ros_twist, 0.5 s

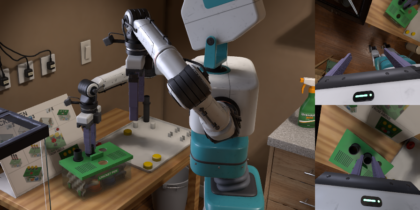R 536 -148 143, 0 0 -100, -21 -98 0, 31. L 300 220 500, 0 0 -100, 0 -100 0, 128. Base. Camera 135 1491 1063, 8 -91 -40, -100 -9 2

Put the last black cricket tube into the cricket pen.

right_twist: {linear: {x: -0.002, y: -0.002, z: 0.032}, angular: {x: 0.00, y: 0.00, z: 0.00}}
right_gripper: {position: 0.041}
left_twist: {linear: {x: 0.000, y: 0.000, z: 0.000}, angular: {x: 0.00, y: 0.00, z: 0.00}}
left_gripper: {position: 0.128}
cmd_vel: {linear: {x: 0.000, y: 0.000}, angular: {z: 0.000}}
